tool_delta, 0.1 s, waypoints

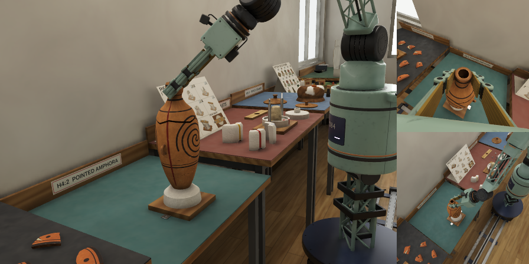R -77 132 1011, -73 67 15, 20 0 98, 52. Base. Camera 1235, -1 26 97, 100 5 0

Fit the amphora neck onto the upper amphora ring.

R495501504501500500490 B500500500
